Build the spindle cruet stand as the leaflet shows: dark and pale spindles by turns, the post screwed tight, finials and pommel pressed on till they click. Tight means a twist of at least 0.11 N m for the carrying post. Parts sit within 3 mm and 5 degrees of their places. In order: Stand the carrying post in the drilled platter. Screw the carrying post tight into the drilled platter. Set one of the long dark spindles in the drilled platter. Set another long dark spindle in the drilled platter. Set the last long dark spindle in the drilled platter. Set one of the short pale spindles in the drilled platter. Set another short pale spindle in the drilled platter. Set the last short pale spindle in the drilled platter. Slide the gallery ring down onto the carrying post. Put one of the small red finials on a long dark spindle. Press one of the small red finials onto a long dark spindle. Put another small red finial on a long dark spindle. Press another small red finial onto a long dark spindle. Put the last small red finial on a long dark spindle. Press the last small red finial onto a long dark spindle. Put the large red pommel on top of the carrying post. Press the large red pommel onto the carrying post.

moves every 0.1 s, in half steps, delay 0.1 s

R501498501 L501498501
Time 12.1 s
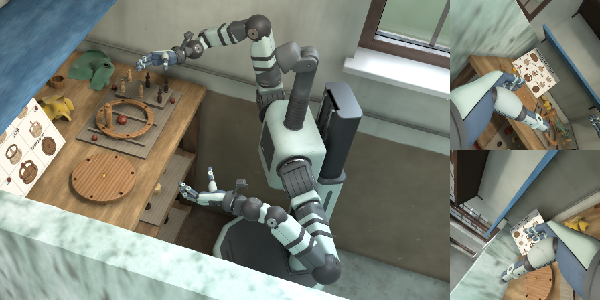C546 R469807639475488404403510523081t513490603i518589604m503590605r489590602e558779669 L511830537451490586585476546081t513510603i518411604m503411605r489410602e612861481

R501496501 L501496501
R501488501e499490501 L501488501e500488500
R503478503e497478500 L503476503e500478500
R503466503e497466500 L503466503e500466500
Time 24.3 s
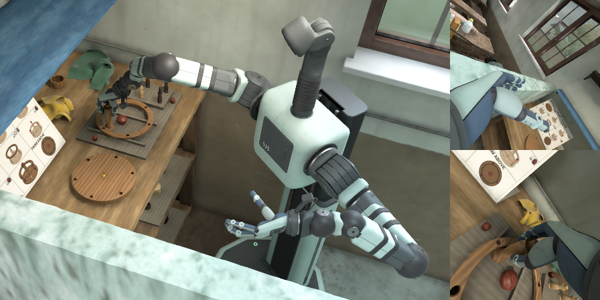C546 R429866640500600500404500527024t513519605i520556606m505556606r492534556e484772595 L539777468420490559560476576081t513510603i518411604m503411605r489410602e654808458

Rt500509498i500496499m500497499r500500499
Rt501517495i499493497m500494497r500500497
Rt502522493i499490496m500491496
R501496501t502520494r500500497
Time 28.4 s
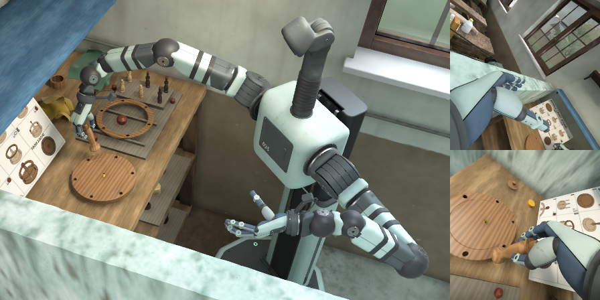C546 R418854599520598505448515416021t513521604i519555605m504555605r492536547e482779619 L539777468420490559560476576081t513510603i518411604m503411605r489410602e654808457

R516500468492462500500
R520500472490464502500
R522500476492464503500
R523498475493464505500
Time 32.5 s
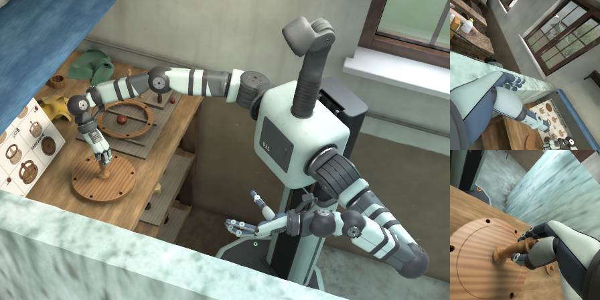C546 R433861578500600500566500425021t513521604i520555605m504555605r492536547e479796613 L539777468420490559560476576081t513510603i518411604m503411605r489410602e654808458

R504504498500566500500t500520494i499489497r500501499
R504504498499572499500
R503502500499586499500 L500500500
R503502500500596500500
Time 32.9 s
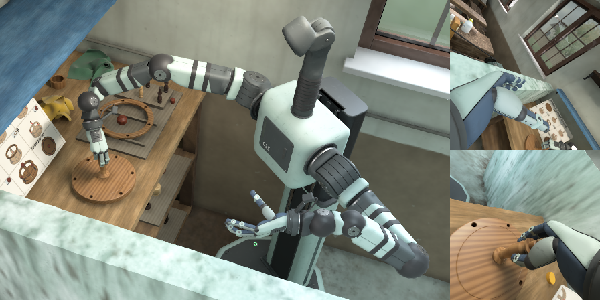C546 R434861577501600500522500403021t512520604i520553605m505555605r491537547e481778610 L539777469420490559560476576081t513510603i518411604m503411605r489410602e654808457

R501502501501608501500e535400470
R501502501501616501500
R503502503501620501500t504522494m501492497
R503502503501618501500
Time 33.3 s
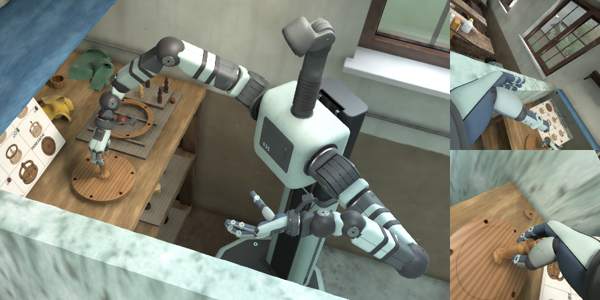C546 R433861577501600500446500416021t510520604i520553605m505555605r491537547e489759603 L539777468420489559560476576081t513510603i518411604m503411605r489410602e654808457

R503502503501616501500
R503502500501616501500t506522493m499490496
R503500500500616500500
R503500500499616501500
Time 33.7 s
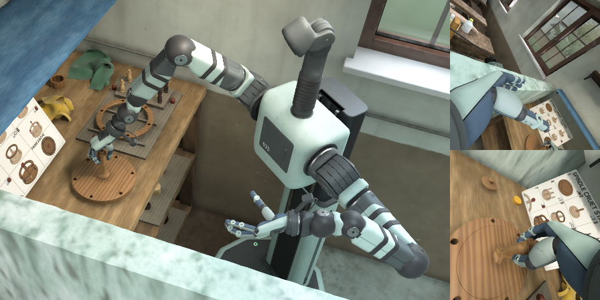C546 R433861577501600500401501485021t510521604i520554605m506556605r491537547e496754587 L539777468420490559560476576081t513510603i518411604m503411605r489410602e654808457

R500500500500616503500
R501498499501618501500
R501498499501620501500t506521493
R501498499500616503500t505517495i498491497m500491497
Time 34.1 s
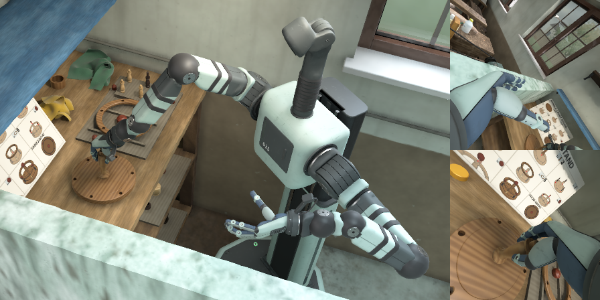C546 R433861577501600500423501564021t511522604i520554606m505556605r491537547e497762573 L539777468420490559560476576081t513510603i518411604m503411605r489410602e654808457

R501498499500582503500t502507499i499496499m500496499
R501498496499534501500t499500500i500499500m499500500
R501498499t499499500i501500500m500500499
Rt500499500i500501500m500500499
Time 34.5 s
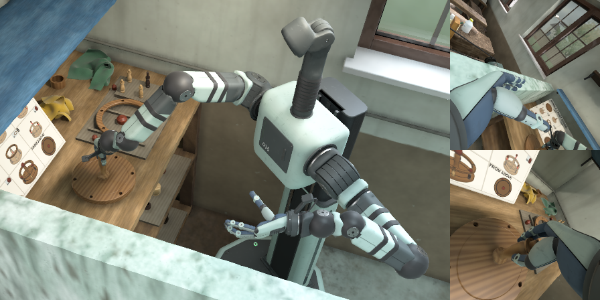C546 R433861577499600500460500592024t511521604i520556606m505558606r491537547e495768570 L539777468420490559560476576081t513510603i518411604m503411605r489410602e654808458

Rt500499500
Rt500497500i499502500m500501500
Rt500494500i500506499m500505500r500499502
Rt501493500i499510499m500509500r500499504
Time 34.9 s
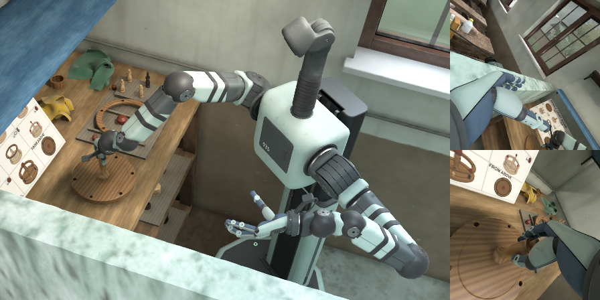C546 R433861577499600500460500592028t511519604i520558606m505560605r491537547e495768570 L539777468420489559560476576081t513510603i518411604m503411605r489410602e654808458

Ri500508499r500499504
Ri500503500m500503500r500499505
Rt501499500m500499500r500499504
Rm500498500r500499504
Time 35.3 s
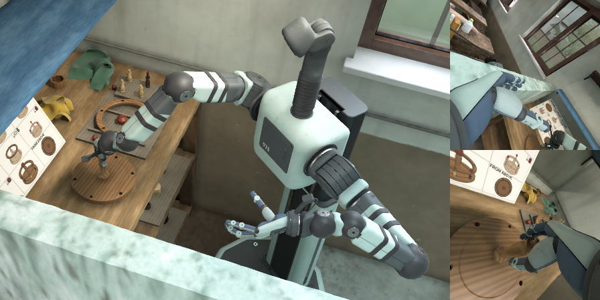C546 R433861577499600500460500592042t512513604i520566605m505568605r492535552e495768570 L539777468420490559560476576081t513510603i518411604m503411605r489410602e654808458

hold
hold
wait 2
R499500504
hold
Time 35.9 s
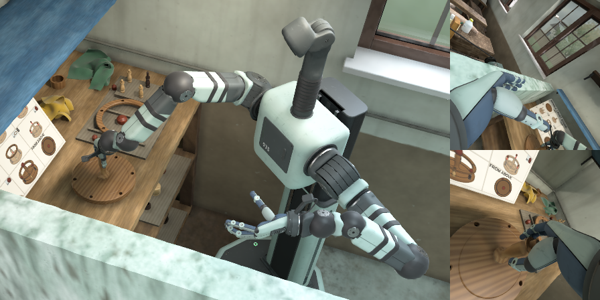C546 R433861577499600500460500592041t513512604i520566605m505566605r492534555e495768570 L539777468420489559560476576081t513510603i518411604m503411605r489410602e654808458

R500500506
hold
R500500503
R500500503500498500500t500499500i500501500m500501500
R502500504501462499500t500496500i500505500m500504500
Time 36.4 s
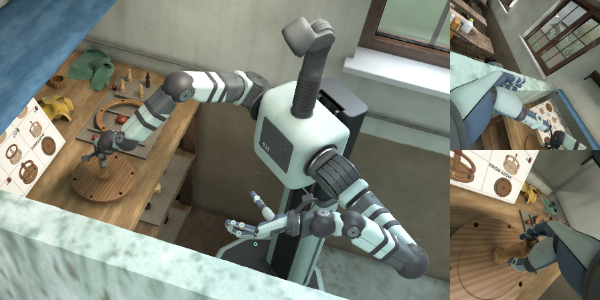C546 R433861577499600500460500592041t513512604i520566605m505566605r492534555e495768570 L539777468420489559560476576081t513510603i518411604m503411605r489410602e654808458

R503498506501414499500t500493500i500508500m500507500
R503498506500390497500m500506500
R504500504499384499500t500496500
R503502503499384499500
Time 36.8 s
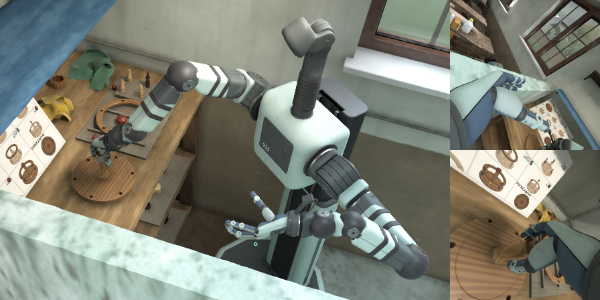C546 R433861577501600501414500551054t512506604i520573605m505573605r492534555e497757578 L539777468420489559560476576081t513510603i518411604m503411605r489410602e654808458

R501502501499386499500e486476571
R501500501499388499500
R502500504497388500500
R499498504499416501500
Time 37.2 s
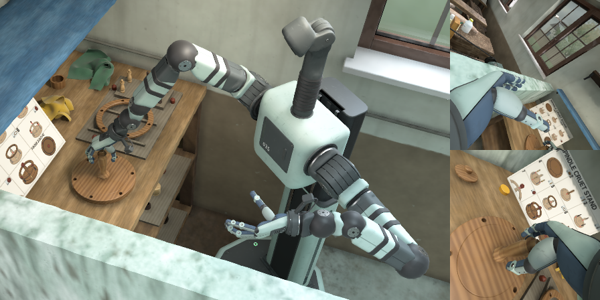C546 R434861577501600501404501471055t512505605i520574605m505573605r492534555e494754594 L539777468420489559560476576081t513510603i518411604m503411605r489410602e654808458

R499498504499460501500
hold
hold
hold
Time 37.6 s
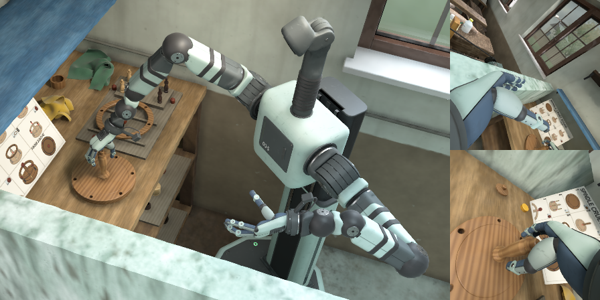C546 R433861578500600500416500446055t512505605i520574605m505573605r492534555e492755598 L539777468420490559560476576081t513510603i518411604m503411605r489410602e654808458

hold
R499500501499452499500
R497498500500402497500
R499500504500382500500
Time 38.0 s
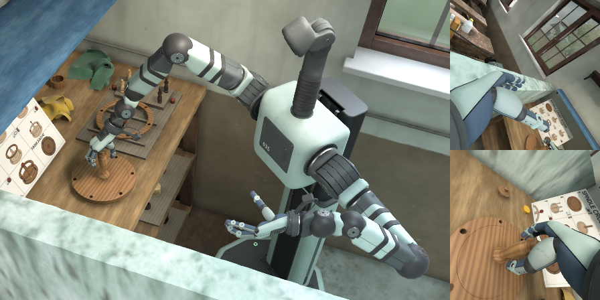C546 R433861577500600500430500428055t512505605i520574605m505573605r492534555e489760603 L539777468420489559560476576081t513510603i518411604m503411605r489410602e654808458

R500500503500382500500
R503500503499392499500
R504500501499404499500
R504500501500412500500t500501500m500499500
